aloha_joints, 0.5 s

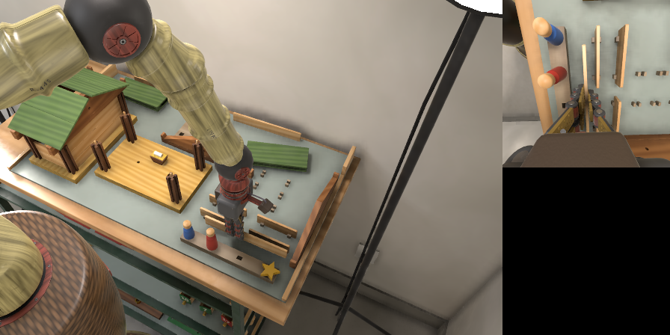R joints 18 24 44 93 0 18 -124, 502 -150 58, 0 0 -100, 96 29 0, 5. Torso joints 376. Base. Camera 95 -572 1025, 47 43 -77, 68 -73 0
[0.309, 0.427, 0.761, 1.628, -0.001, 0.317, -2.169, 0.04, 0.376, 0.000, 0.000, 0.000]

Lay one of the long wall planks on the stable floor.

[0.181, 0.162, 0.696, 1.811, -0.003, 0.465, -2.040, 0.00, 0.376, 0.000, 0.000, 0.000]
